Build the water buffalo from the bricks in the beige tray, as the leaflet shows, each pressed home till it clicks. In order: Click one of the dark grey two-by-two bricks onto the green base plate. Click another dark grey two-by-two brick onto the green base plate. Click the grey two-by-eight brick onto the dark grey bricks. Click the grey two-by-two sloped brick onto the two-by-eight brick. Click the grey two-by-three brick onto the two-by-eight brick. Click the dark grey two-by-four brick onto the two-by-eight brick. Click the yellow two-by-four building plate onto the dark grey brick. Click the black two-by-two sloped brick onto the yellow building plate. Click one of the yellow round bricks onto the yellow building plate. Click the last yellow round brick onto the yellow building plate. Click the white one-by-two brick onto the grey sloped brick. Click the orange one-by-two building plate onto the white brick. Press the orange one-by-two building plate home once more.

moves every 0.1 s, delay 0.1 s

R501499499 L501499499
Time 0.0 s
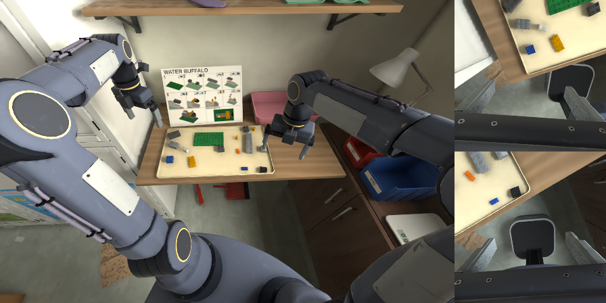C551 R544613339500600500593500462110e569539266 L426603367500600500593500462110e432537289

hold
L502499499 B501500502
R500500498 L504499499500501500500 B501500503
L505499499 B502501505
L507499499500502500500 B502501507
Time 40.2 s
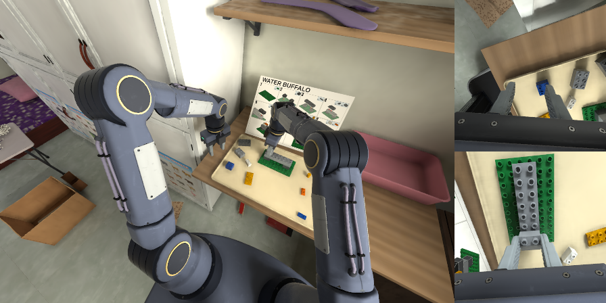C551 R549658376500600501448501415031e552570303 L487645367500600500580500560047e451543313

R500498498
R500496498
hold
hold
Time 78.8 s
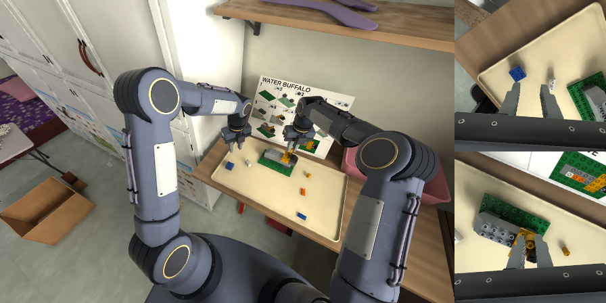C551 R569650370500600500600500498014e576566296 L507645369500600500591500541031e462546318

R502501496
R501502496
R500502498
R500502499
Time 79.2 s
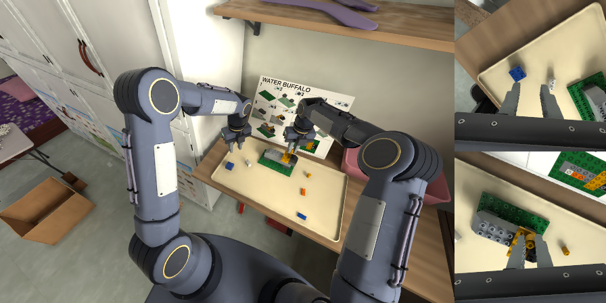C551 R570650369500600500600500498014e577566296 L507645369500600500591500541031e462546318

R500503499
R500503499
R500504499
R500504499
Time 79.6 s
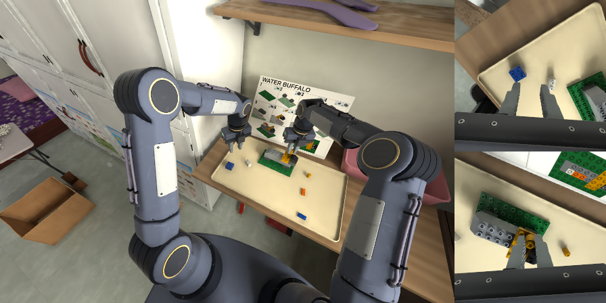C551 R570651370500600500600500498014e577566296 L507645369500600500591500541031e462546319

R500504499
hold
hold
R500501499
R500500499500500500510
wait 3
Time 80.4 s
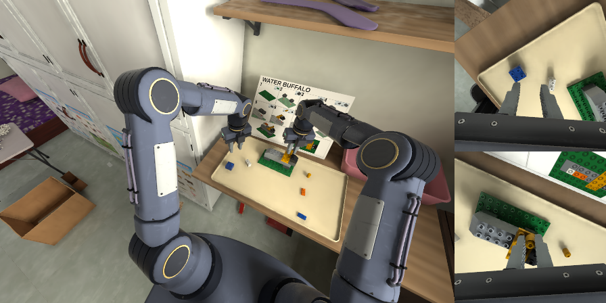C551 R570652370500600500600500498020e577567296 L507645369500600500591500541031e462546319

hold
hold
R502487496
R507477492500501500500
R521479478501506500500
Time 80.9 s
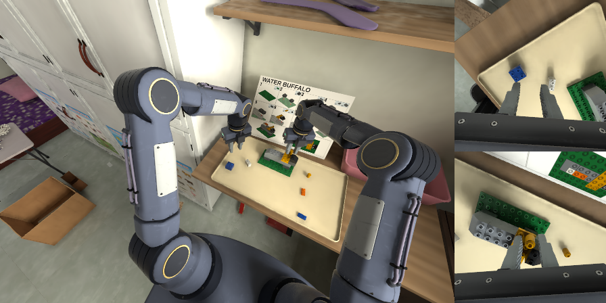C551 R570651369500600500600500498024e577566295 L507645369500600500591500541031e462546318

R536493464500511500507
R544508458500515500500
R540519461500515500500
R527528472500512500500
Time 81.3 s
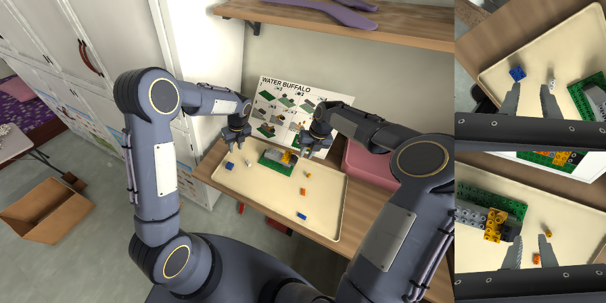C551 R582647357500600500599500485024e583557285 L507645369500600500591500541031e462546319

R512530486500508500500
R503525495
R501515498
R500507499500500500500
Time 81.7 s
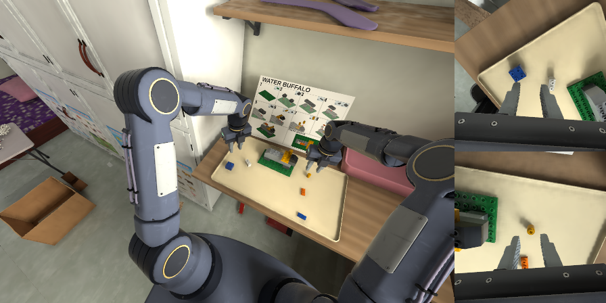C551 R590659350500600500596500472031e587558283 L507645369500600500591500541031e462546319

hold
hold
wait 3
R499499500
hold
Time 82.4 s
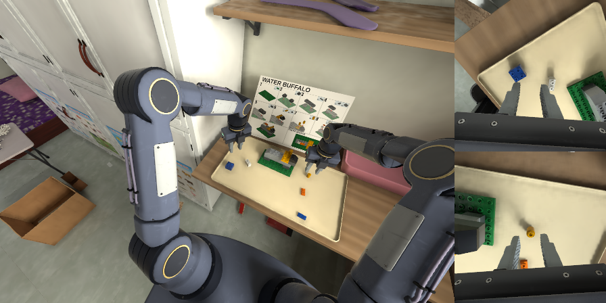C551 R590661350500600500596500472031e587559284 L507645369500600500591500541031e462546319

hold
R500499499
hold
R500501499500500500497
R500509499
R501517499
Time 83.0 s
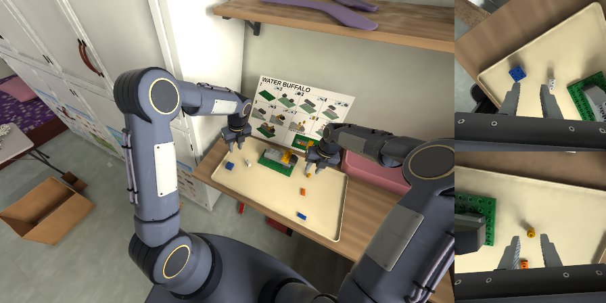C551 R590661350500600500596500472031e587559284 L507645369500600500591500541031e462546319

R501519499
R500515499500501500497
R500509499
R500506499500500500497
